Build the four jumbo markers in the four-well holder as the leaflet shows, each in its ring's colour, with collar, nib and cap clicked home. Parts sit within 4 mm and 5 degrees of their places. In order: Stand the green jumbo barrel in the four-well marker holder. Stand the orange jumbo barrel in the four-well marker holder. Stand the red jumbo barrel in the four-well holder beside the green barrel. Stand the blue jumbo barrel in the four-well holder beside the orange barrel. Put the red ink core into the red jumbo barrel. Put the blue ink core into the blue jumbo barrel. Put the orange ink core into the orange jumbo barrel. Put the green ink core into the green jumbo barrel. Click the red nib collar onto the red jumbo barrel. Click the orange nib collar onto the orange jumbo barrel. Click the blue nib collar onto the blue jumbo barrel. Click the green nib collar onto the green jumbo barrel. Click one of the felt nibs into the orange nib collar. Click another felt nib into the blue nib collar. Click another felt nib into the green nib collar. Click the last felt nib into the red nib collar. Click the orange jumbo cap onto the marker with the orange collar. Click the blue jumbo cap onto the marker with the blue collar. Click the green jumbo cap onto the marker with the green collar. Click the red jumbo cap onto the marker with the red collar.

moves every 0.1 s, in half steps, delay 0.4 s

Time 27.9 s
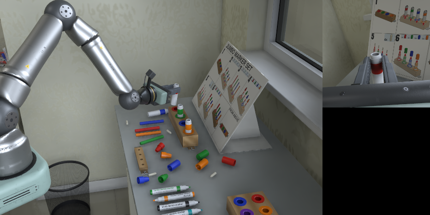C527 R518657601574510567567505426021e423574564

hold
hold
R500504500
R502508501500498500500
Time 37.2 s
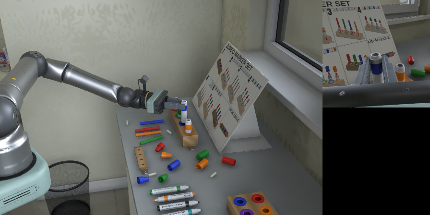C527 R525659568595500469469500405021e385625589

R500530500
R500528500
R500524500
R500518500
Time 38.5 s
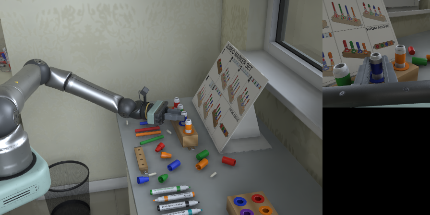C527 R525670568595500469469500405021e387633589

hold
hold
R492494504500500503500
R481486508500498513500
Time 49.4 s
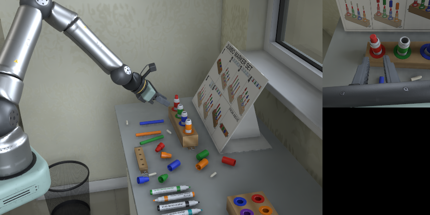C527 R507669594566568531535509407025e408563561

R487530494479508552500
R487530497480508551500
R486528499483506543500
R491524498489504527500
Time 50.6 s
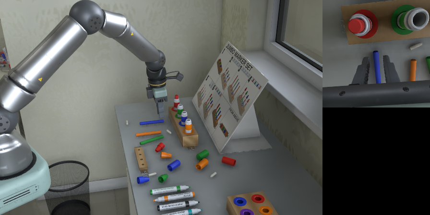C527 R501682592507600501520500402025e450569536

R502526501
R502522501
R502514501
R500508500
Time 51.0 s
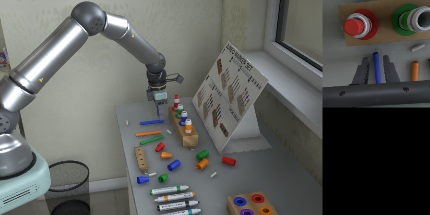C527 R501685592507600501520500402025e451571537

R500504500
R500502500
R500502500500500500475
hold
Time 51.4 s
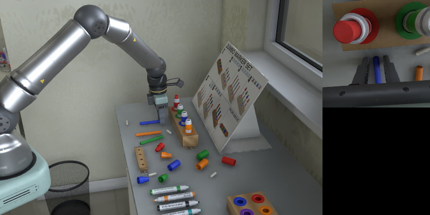C527 R502689592507600501520500402025e452573538

hold
hold
hold
hold
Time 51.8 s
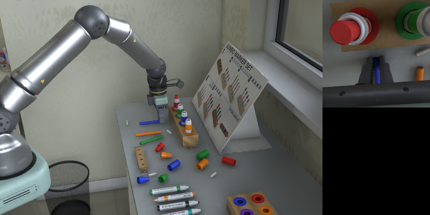C527 R502689592507600501520500402011e452574538

R500488500501500498500
R501476498504500495500
R509458492509496479500
R517444485517492463500
R522432479522490451500
R527432476523490446500
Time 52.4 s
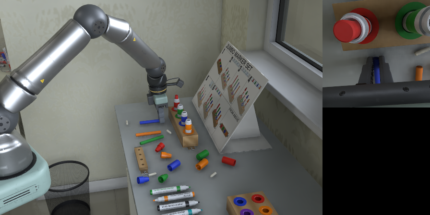C527 R502689592507600502520500402010e452573538

R523440478520492452500
R522448479517494460500
R525450479514496463500e402498568
R527446476514496460500e411514570
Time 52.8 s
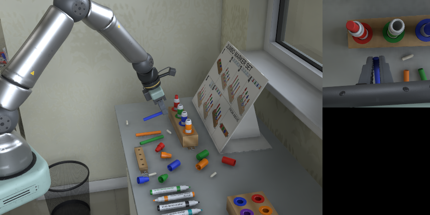C527 R505677589532594514526506404010e440559534

R535436466518494453500e419530576
R540428463519494444500e436544577
R540428463520496439500e462560577
R540436463520496437500
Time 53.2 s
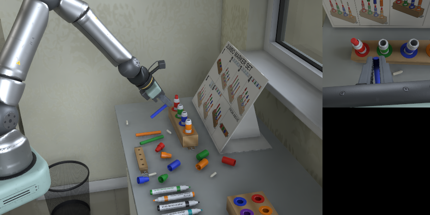C527 R511663583561573530534509406010e419553545

R535450466521498435500
R529464470519498438500
R520482475513500452500
R514498483508500471500
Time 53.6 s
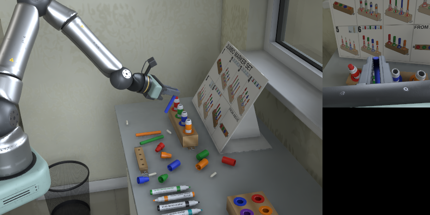C527 R518648576583537542542507410010e406562560

R508508491506500487500
R505510497
hold
R500504500
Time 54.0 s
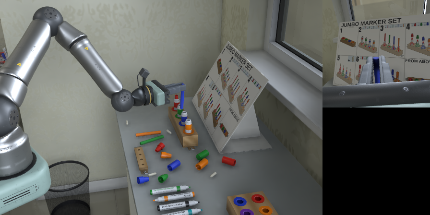C527 R523641570589497545545500411010e410582574

hold
hold
R503506500
R503510500
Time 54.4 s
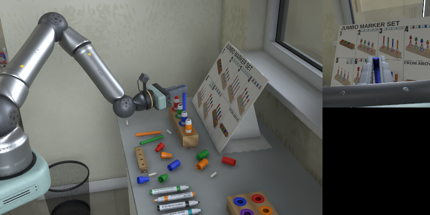C527 R524642569589493545545500411010e412587576

R500510500
R498510499
R500512500
R500510500
R500506500
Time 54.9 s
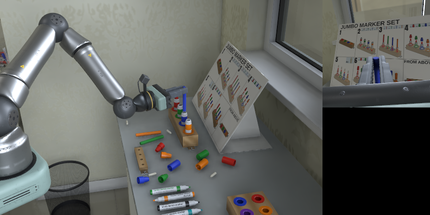C527 R524643569589493545545500411010e413588576

R500502500
hold
hold
R500514500
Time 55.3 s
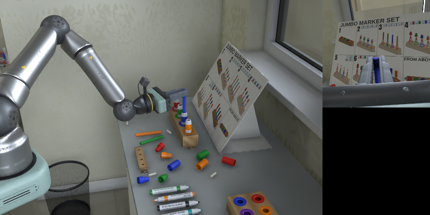C527 R524646569589493545545500411010e414590577

R500530500e512518504
R500544500
R500552500
R499556502
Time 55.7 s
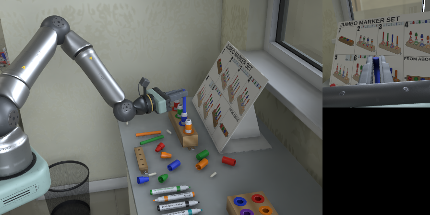C527 R524646569589493545545500411010e414590577

R500548500
R501534498
R500520500
R500510500
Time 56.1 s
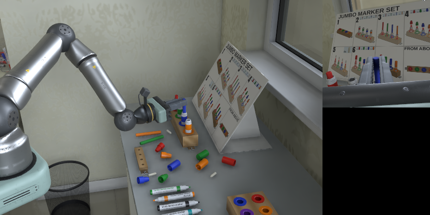C527 R524656569589493545545500411010e417597579

R500504500
hold
hold
R500500500498500499515
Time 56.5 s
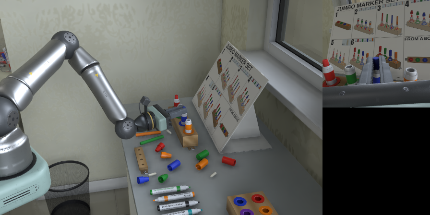C527 R524663569589493545545500411010e419604581

hold
hold
hold
hold
hold
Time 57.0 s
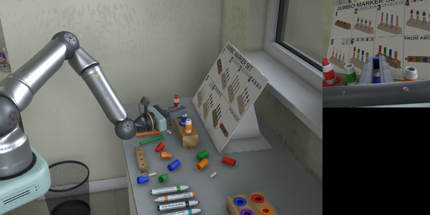C527 R524663569589493545545500411019e419605581

R493494497498500506500
R482486493497500513500
R474484494491502531500
R468490498483502553500e462366454
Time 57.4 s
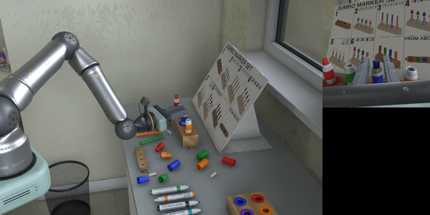C527 R524663569589493545545500411025e419605581

R461496497480504563500e463342427
R460504499477504567500
R459510503476504565500
R460514502477506561500
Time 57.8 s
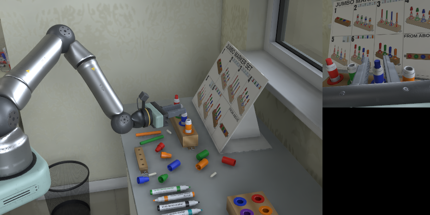C527 R521661569589506545545502411025e415595579

R466520501482506552500
R473520502483506543500
R480516502485504534500
R487510500490502522500
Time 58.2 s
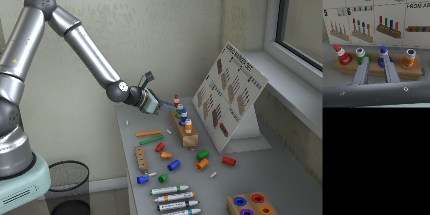C527 R512662569576554537539508408025e409563560

R490510500492502517500
R488514503493502518500
R489516501492504519500e566506427
R485526503488506531500e576522440
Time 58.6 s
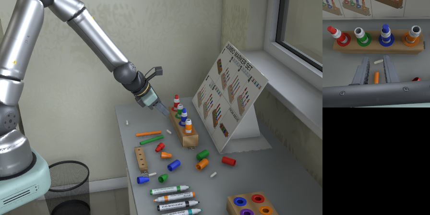C527 R506666569554580526532509406025e419549537

R478538508482506545500e586540454
R478548505480506551500
R478552505481508546500
R486544504486506530500
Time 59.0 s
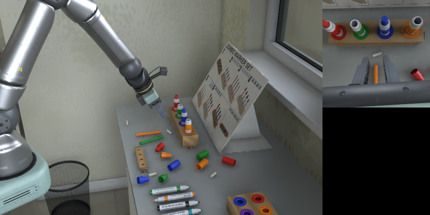C527 R504668569544588519528506404025e432548521

R493530502
R497516500500500503500
hold
R501500498500500500500
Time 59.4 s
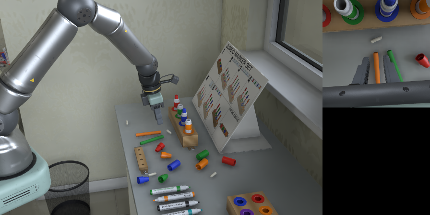C527 R500678570512599504521501402025e450559515

hold
hold
hold
R500512500
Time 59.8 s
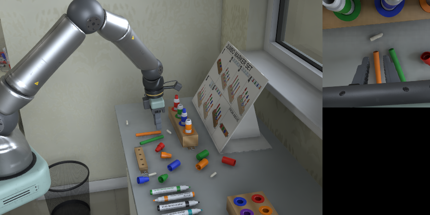C527 R499682571506600502521500402025e454563516

R502522501
R502526501
R502524501
R502520501
R500514500
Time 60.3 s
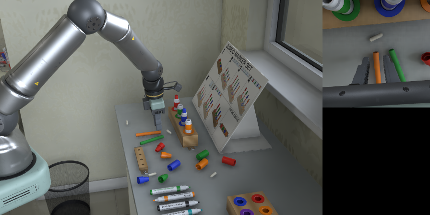C527 R499683570507600502521500402025e454563516

R500508500
R500504500
hold
R500500500500500500475
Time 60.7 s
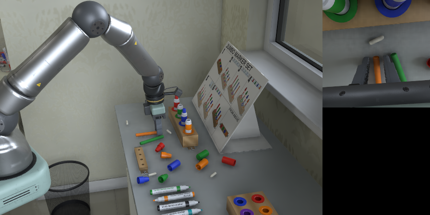C527 R499688571507600502521500402025e456566518

hold
hold
hold
hold
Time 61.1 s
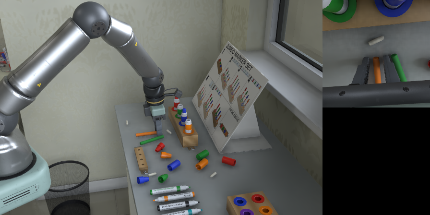C527 R499689571507600502521500402025e457567519

hold
R501488498500500497500
R505472497496502492500
R512454492491510473500
R520442488488516454500
R527434486487518446500
R532432482488518444500
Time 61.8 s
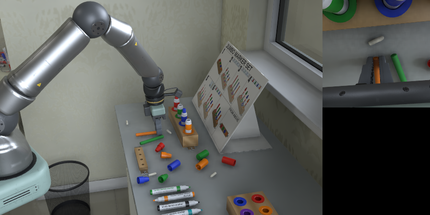C527 R499688571507600501521500402010e456566518

R536430480491518444500
R539428477492516443500
R544428474492516443500
R547426473495516439500
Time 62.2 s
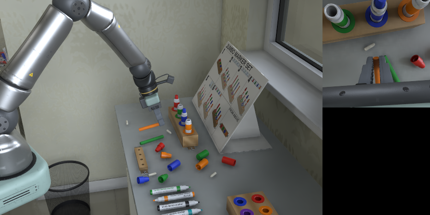C527 R504677568535593492509488401010e440556528

R549426470495514432500
R549426470495512427500e487528548
R546436475497510423500
R540450478499506425500
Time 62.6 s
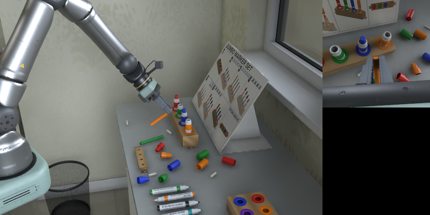C527 R512661563569570480489482402010e423552540

R528470487499504440500
R519488489500502459500
R508502493498500478500
R503508497
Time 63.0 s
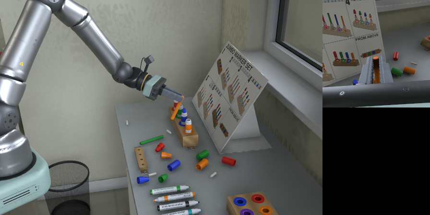C527 R523645556592525471472491404010e419558551

hold
hold
hold
R500506500
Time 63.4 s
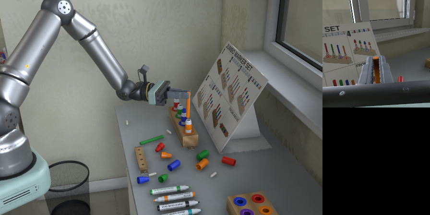C527 R527642554595494469469500405010e423570561

R502510501
R502510501501502498500
R500510500
R498510499
R500510500
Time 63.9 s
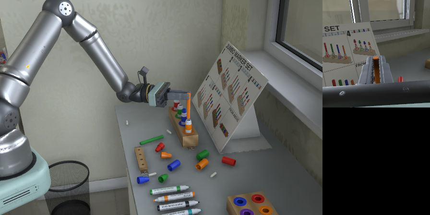C527 R527643554595493469469499405010e423571561

hold
R500502500
hold
hold
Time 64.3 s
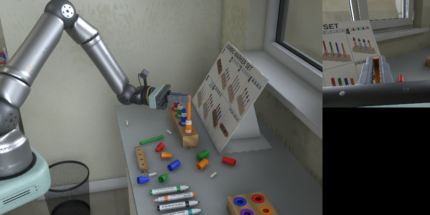C527 R527645554595493468468500405010e424573563

R499514502
R499530502
R500544500
R500554500
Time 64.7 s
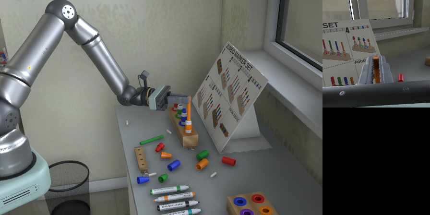C527 R527646554595493468468500405010e424574563

R500556500
R501550498
R501534498
R500520500
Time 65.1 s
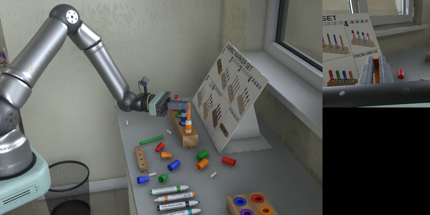C527 R527653554595493468468500405010e426578565

R500510500
R500504500
hold
hold
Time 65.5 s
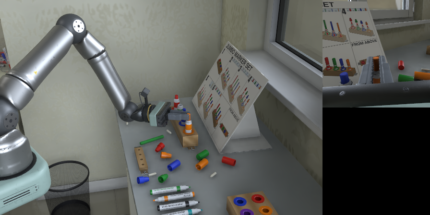C527 R527663554595493468468500405010e429587569

R499500502502500501515
hold
R500500500
hold
hold
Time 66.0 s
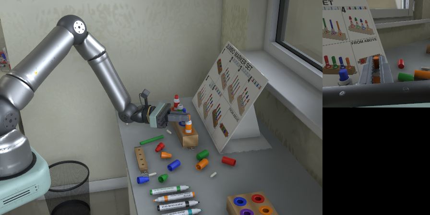C527 R527663554595493468468500405010e429588569

hold
hold
R490494502499498504500
R482488506497498513500
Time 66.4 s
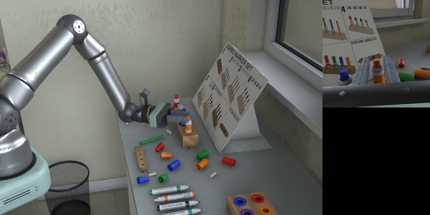C527 R527663554595493468468501405025e429587569

R475486508495498532500
R473490509491496549500
R469494506490494561500
R467500509490490567500
R467502509493486563500
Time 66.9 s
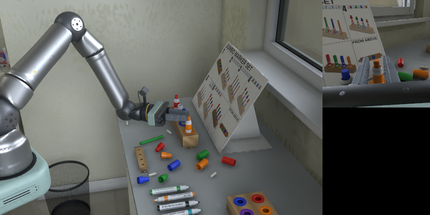C527 R526663554595496469469499405025e428583568

R467506509495484557500
R471510510496484550500
R475512508498484544500
R478516508499486540500
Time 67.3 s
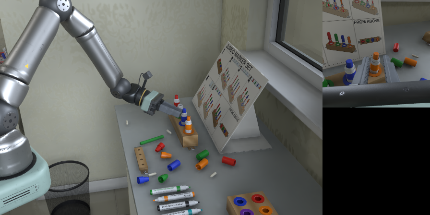C527 R518661557589536473479480404025e422562554

R479516507498484537500
R481520505498484537500
R482520503501484537500
R482524506503482538500
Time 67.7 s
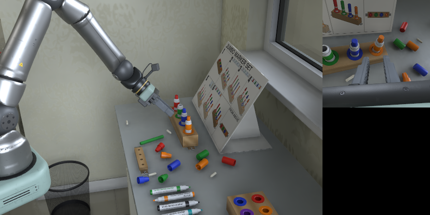C527 R512663559571568481500473404025e422552541

R482528506503480538500
R482534503505478542500
R482536503506476543500
R485540503509476540500
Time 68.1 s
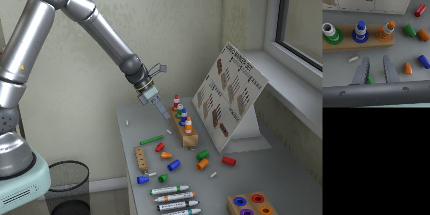C527 R508666560554583487517474405025e429550530

R488544506510478536500
R492536504505486522500
R496524502
R497512500500500503500
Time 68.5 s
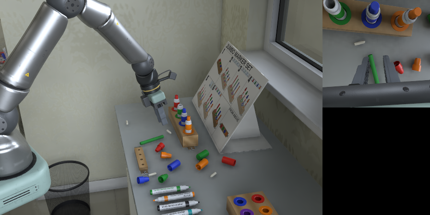C527 R503674561524597497540488409025e443554518

hold
R501500498500500500500
hold
R500502500
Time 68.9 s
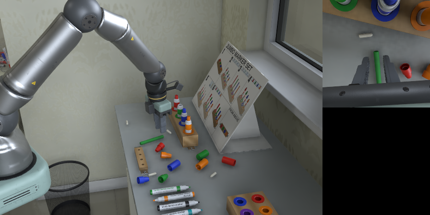C527 R501681562507600503551499414025e453561512

R502512501
R500522503
R502526501
R502524501
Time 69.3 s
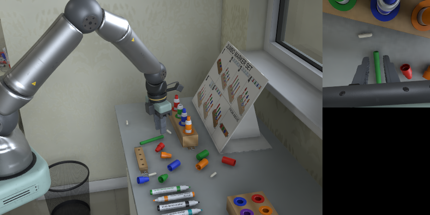C527 R501682562506600503551500414025e453561511

R502520501
R502514501
R500508500
R500504500
